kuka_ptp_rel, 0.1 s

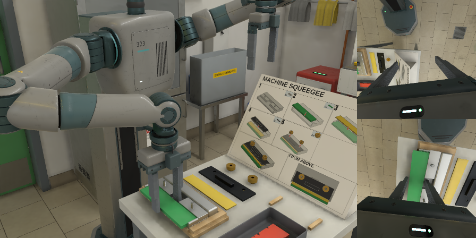R joints 88 61 -99 124 -97 82 -106, 489 -320 32, 0 0 -100, 20 98 0, 57. L joints 118 46 -90 123 -63 96 -101, 452 204 296, 0 0 -100, 0 100 0, 128. Torso joints 723. Base. Camera 1005 -836 579, -62 68 -39, 75 67 -2

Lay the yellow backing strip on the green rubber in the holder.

R: PTP_REL {A1 0.17, A2 -0.01, A3 0.11, A4 0.07, A5 0.20, A6 0.17, A7 0.05}
R: GRIP(62.1)
